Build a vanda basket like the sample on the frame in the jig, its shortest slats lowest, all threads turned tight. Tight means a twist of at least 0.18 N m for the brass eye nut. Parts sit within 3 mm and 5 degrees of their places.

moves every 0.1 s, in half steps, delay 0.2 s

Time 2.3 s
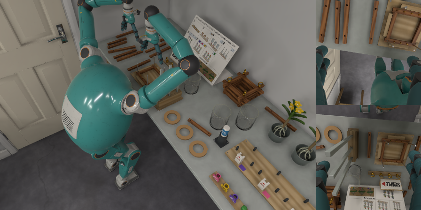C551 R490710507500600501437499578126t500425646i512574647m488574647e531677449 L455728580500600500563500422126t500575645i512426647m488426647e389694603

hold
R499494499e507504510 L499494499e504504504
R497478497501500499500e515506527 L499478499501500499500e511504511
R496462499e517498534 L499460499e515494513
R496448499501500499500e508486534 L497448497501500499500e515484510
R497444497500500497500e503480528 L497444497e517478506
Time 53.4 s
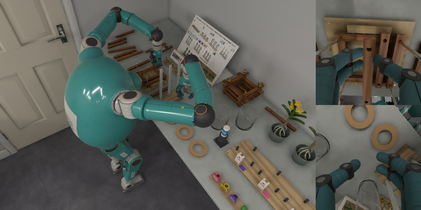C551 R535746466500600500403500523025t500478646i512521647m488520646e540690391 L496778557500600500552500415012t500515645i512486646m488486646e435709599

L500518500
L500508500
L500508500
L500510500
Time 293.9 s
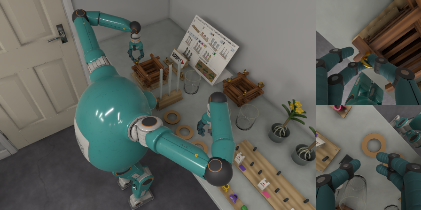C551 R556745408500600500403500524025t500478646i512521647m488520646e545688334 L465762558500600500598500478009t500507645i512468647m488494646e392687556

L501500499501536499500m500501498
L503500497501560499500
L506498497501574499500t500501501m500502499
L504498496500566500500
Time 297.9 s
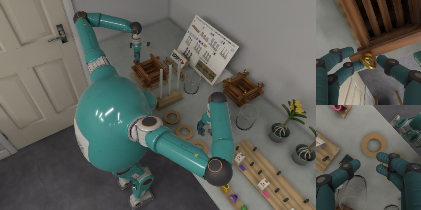C551 R556745408500600500403500524025t500478646i512521647m488520646e545688334 L466762557500600500511500401035t500528644i512468647m488483646e393691558

Lt500500501
hold
hold
L500488500t500496500i500505500m500504500
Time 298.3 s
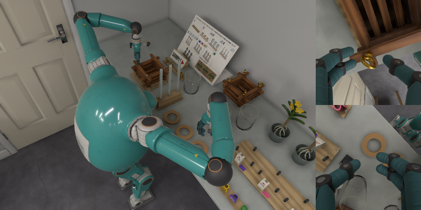C551 R556745408500600500403500524025t500478646i512521647m488520646e545688334 L466762557500600500511500401046t500533645i512468647m488470647e393691558

L501476499t500488500i500512500m500511500
L506462500500504500500t500493499i500506499m500505499
L514458503500508500500t500498500i500503500m500502500
L528476509500514500500t500498500i500502500m500501500e522554528
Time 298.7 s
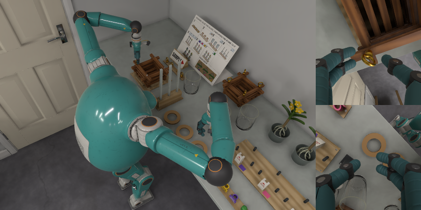C551 R556745408500600500403500524025t500478646i512521647m488520646e545688334 L466758556499600500510500401033t500526646i512475647m488476647e393690557

L542496514500522500500t500487496i500510497m500510498e544584541
L562508520499534501500t500497500i500503500m500503500e570604546
L579512523500542500500t500495499i500504499m500504499e592596539
L593514526500550500500t500489496i500510497m500509497e603568528
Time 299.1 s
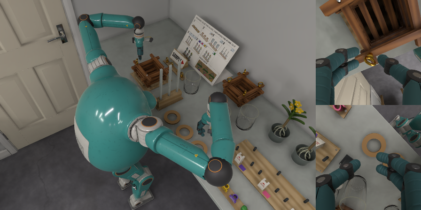C551 R556745408500600500403500524025t500478646i512521647m488520646e545688334 L473754559500600500497500400020t500518644i512481645m488481646e402706565

L603516528500556500500t500498500i500502500m500502500e607534518
L607516532501558501500t500505502i500497502m500497502e607516509
L607516532501560499500e606508502
L604518532501558499500i500496501e599502495
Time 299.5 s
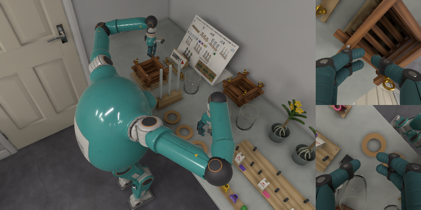C551 R556745408500600500403500524025t500478646i512521647m488520646e545688334 L494757565499600500459499409011t500513643i512486645m488485645e425716569

L599522532501554499500
L586536527501548499500
L571554523501540499500
L545568517500526497500
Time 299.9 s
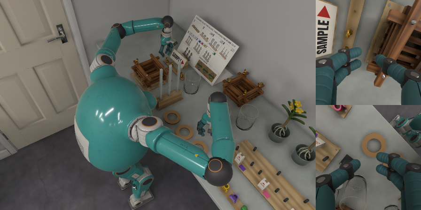C551 R556745408501600500403501524025t500478646i512521647m488520646e545688334 L517761571499600500425499433022t500520645i512481647m488481647e446718567

L524574510500514497500
L508560506501506499500
L503536503
L499518501
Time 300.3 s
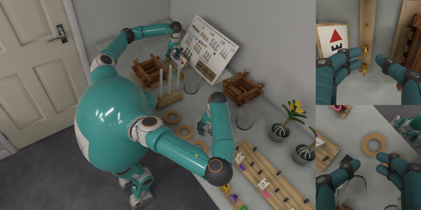C551 R556745408500600500403500524025t500478646i512521647m488520646e545688334 L526775574499600500415499448022t500520645i512481647m488481647e453724564

hold
hold
hold
L497504508
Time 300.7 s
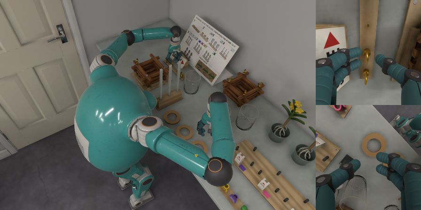C551 R556745408500600500403500524025t500478646i512521647m488520646e545688334 L526778574500600500415500448022t500520645i512481647m488481647e452725564

L493512516
L493526516
L494538511
L497540506
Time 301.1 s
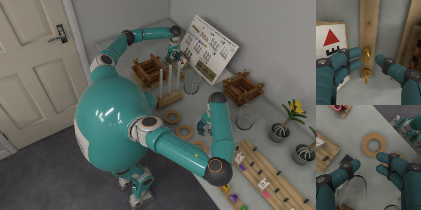C551 R556745408500600500403500524025t500478646i512521647m488520646e545688334 L525780576500600500415500448022t500520645i512481647m488481647e451726564

L499534501
L500524500
L501516499
hold
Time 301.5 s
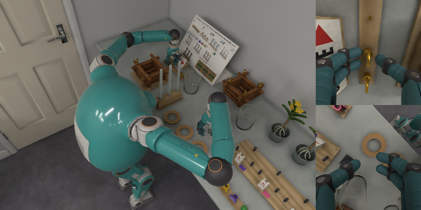C551 R556745408500600500403500524025t500478646i512521647m488520646e545688334 L524788578500600500415500448022t500520645i512481647m488481647e451729564

hold
L500500500
hold
Lt500496500i500504500m500505500
L500502500i500505500
L500506500t500496500i500505500m500506500
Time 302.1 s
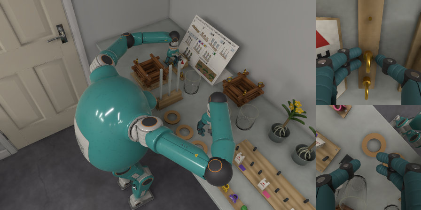C551 R556745408500600500403500524025t500478646i512521647m488520646e545688334 L525789577500600500415500448022t500520645i512481647m488481647e451730564

Lt500496500i500505500m500506500
Lt500496500i500505500m500506500
Lt500501500i500505500m500506500
Lt500501500i500501500m500506500
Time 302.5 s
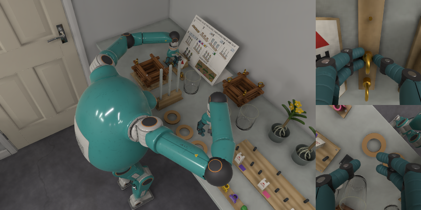C551 R556745408500600500403500524025t500478646i512521647m488520646e545688334 L525790577500600500415500448011t500515645i512487647m488487647e451730564

Lm500506500
Lt500495499i500502499m500502499
Lt500492497i500505498m500502498
Lt500491497m500502498
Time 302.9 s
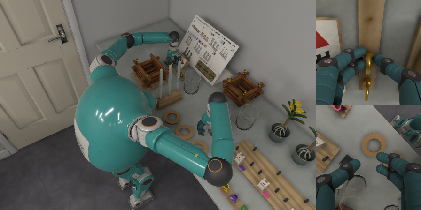C551 R556745408500600500403500524025t500478646i512521647m488520646e545688334 L525790577500600500415500448009t500517646i512488647m488493647e451730564

Lt500494498
Li500506498
L500500500t500494498m500503499
L500488500
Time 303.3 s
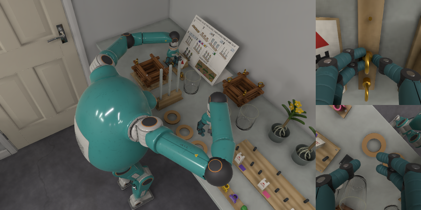C551 R556745408500600500403500524025t500478646i512521647m488520646e545688334 L525790577500600500415500448006t500514645i512488647m488493646e451730564

L500470500i500507498
L501440501
L501414501500498500500
L499402499500496500500
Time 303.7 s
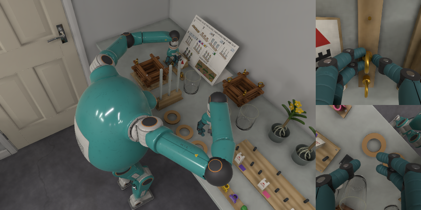C551 R556745408500600500403500524025t500478646i512521647m488520646e545688334 L524786577500600500415500448006t500514645i512488647m488493646e451727564

L499406496499490501500
L496426493499480501500
L492450489500468500500
L489474483500456500500
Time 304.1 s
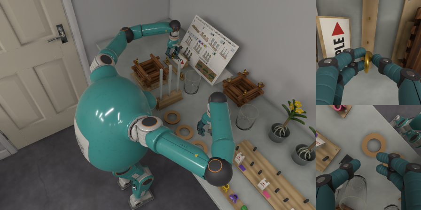C551 R556745408500600500403500524025t500478646i512521647m488520646e545688334 L524766577500600500418500443006t500514645i512488647m488493646e451718565

L485488482500446500500
L482496476500438500500
L479498473500430500500
L479498473500426500500
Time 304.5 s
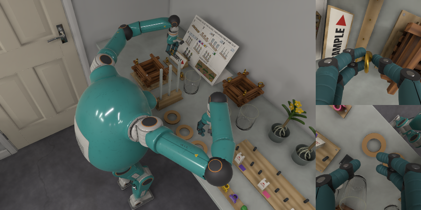C551 R556745408500600500403500524025t500478646i512521647m488520646e545688334 L521761573500600500443500418006t500514645i512488647m488493646e448717566

L480500474500426500500
L480498474500426500500e477488505
L479498473500426500500e477486505
L479498473500426500500e479492504
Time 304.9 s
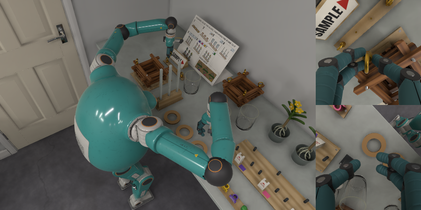C551 R556745408500600500403500524025t500478646i512521647m488520646e545688334 L516760567500600500494500400006t500514645i512488647m488493646e443717568

L478500472500426500500
L479498473500426500500
L480500472499424501500
L480498472499424501500
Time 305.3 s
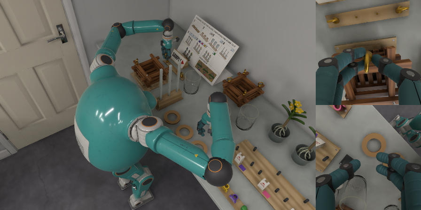C551 R556745408500600500403500524025t500478646i512521647m488520646e545688334 L512760561500600500547500412006t500514645i512488647m488493646e438715568

L479498473500426500500
L479498473500426500500
L479498473500426500500
L479498473501426501500
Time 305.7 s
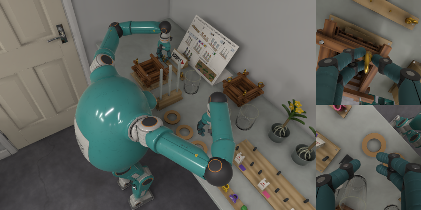C551 R557745408500600500403500524025t500478646i512521647m488520646e545688334 L507760555500600500587500450006t500514645i512488647m488493646e434715569

L479498473500426500500
L480498474500426500500
L480498474499426501500i500508497m500502499
L480500472499426501500
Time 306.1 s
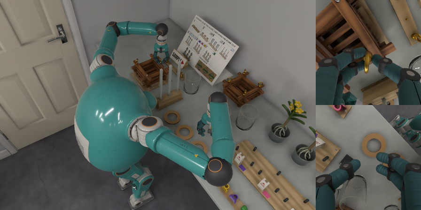C551 R557745408500600500403500524025t500478646i512521647m488520646e545688334 L502759549500600500600500504006t500514645i512488647m488493646e431714569

L479500473500426500500
L479498473500426500500
L479498473500424500500
L480498472500426500500
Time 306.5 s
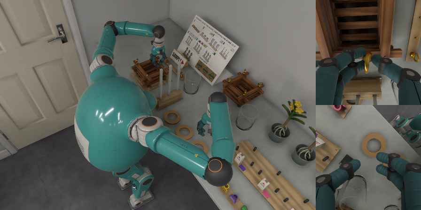C551 R557745408500600500403500524025t500478646i512521647m488520646e545688334 L498759544500600500583500556006t500514645i512488647m488493646e428713569

L479498473500426500500
L479498473499426501500
L479498473499426501500e490484499
L479498473500426500500
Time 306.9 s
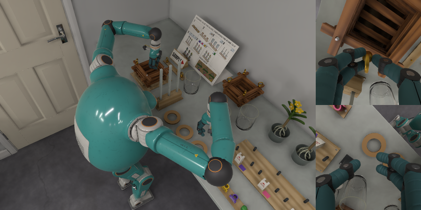C551 R556745408500600500403500524025t500478646i512521647m488520646e545688334 L493759538500600500541500591006t500514645i512488647m488493646e426711569

L479498473500428500500
L482500476499434501500
L485498479499442501500
L487498482500452500500
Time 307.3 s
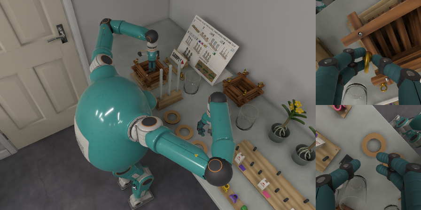C551 R556745408500600500403500524025t500478646i512521647m488520646e545688334 L488759532500600500488500599006t500514645i512488647m488493646e424708569

L490498487500464500500
L494500491500476500500
L497500494500484500500
hold
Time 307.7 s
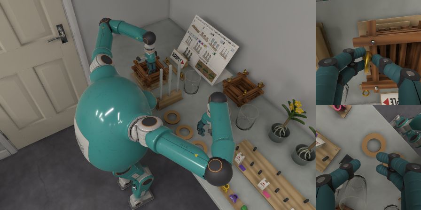C551 R556745408500600500403500524025t500478646i512521647m488520646e545688334 L486759528500600500457500590006t500514645i512488647m488493646e423708569

hold
L494502503
L487506504
L483510506
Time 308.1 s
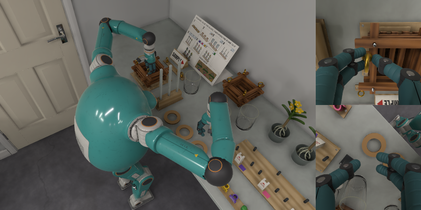C551 R556745408500600500403500524025t500478646i512521647m488520646e545688334 L485759528500600500453500588006t500514645i512488647m488493646e423707569

L482512507
L486514506i500509496m500501500
L491514503
L496512501
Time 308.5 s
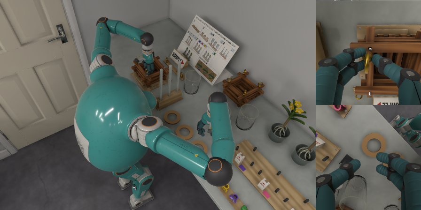C551 R556745408500600500403500524025t500478646i512521647m488520646e545688334 L482761529500600500453500588006t500514645i512488647m488493646e418707568

L499508501
L500506500
L501504499
hold
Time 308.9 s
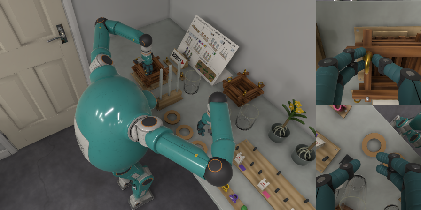C551 R556745408500600500403500524025t500478646i512521647m488520646e545688334 L481763529500600500453500588006t500514645i512488647m488493647e417707568

L501502501
L500502503
L496504501
L496502499
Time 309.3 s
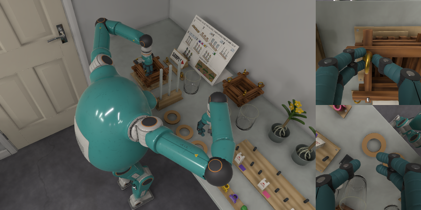C551 R556745408500600500403500524025t500478646i512521647m488520646e545688334 L481764529500600500453500588006t500514645i512488647m488493647e418708568

L497502497
L500504497
L503504497
L503504500
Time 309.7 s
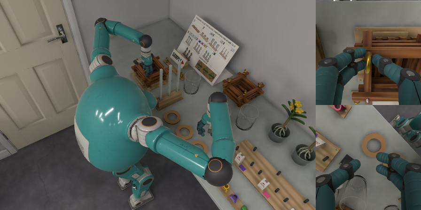C551 R557745408500600500403500524025t500478646i512521647m488520646e545688334 L481764529500600500453500588006t500514645i512488646m488493646e417708568

L500502503
Li500507498m500502499
L497502503
hold
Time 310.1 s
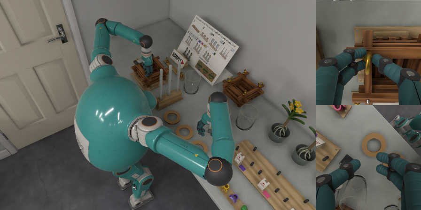C551 R556745408500600500403500524025t500478646i512521647m488520646e545688334 L481765529500600500453500588006t500514645i512489646m488493647e418708568

L499502499
hold
hold
L500502500500524500500
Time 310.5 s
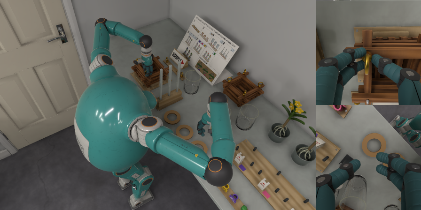C551 R557745408500600500403500524025t500478646i512521647m488520646e545688334 L481765529500600500453500588006t500513645i512489646m488492647e418708568

L500500500500550500500
L500500500500580500500
L500500500500602500500i500505498m500504498
L500500497500612500500
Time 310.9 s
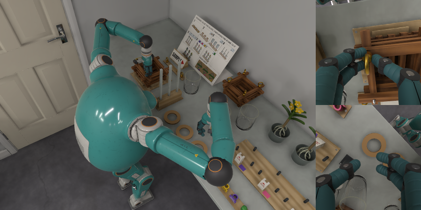C551 R557745408500600500403500524025t500478646i512521647m488520646e545688334 L481765529500600500476500597005t500513645i512489646m488493646e418709568

L499500499500614500500e503500500
L499500499500614500500
L499500499500614500500
L499500499500616500500
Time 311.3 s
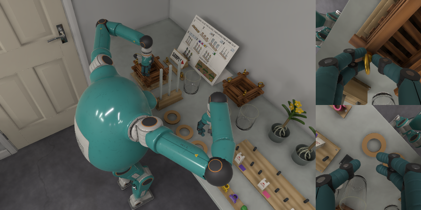C551 R557745408500600500403500524025t500478646i512521647m488520646e545688334 L482765529500600500556500583005t500513645i512489646m488494646e419710569

L499500499500614500500
L497500500500614500500
L497500500500614500500m500502499e497498500
L497500500500614500500
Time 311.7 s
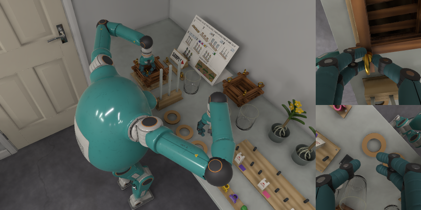C551 R557745408500600500403500524025t500478646i512521647m488520646e545688334 L482765529500600500599500512005t500514645i512489646m488494646e419711569

L497500500499616499500
L497500500499616499500
L499500501500614500500
L499500501500614500500
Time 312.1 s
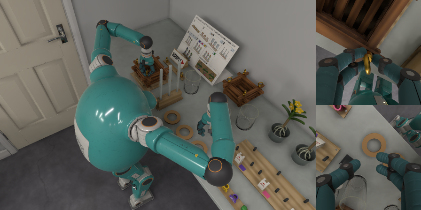C551 R557745408500600500403500524025t500478646i512521647m488520646e545688334 L481765528500600500574500433005t500514645i512489646m488494646e418711569

L499500501500614500500t500493497m500501500
L499500501500614500500t500495498i500504499m500499501e497498500
L499500501499614501500
L499500501499614501500m500499500
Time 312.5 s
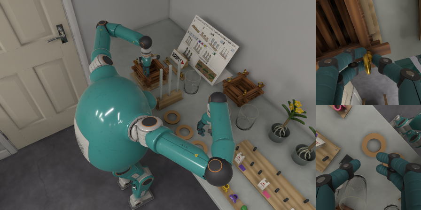C551 R556745408500600500403500524025t500478646i512521647m488520646e545688334 L481765528500600500498500400005t500513645i512489646m488495646e418712569

L500500503499614499500i500505498
L501500501499616499500
L501500501500614500500
L501500501500614500500
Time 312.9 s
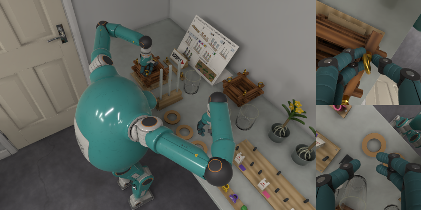C551 R556745408500600500403500524025t500478646i512521647m488520646e545688334 L481765529500600500424500435005t500513645i512488647m488494646e418713569

L500500500500612500500e500498500
L500500500500592500500
L500500500499566501500
L500500500499536501500
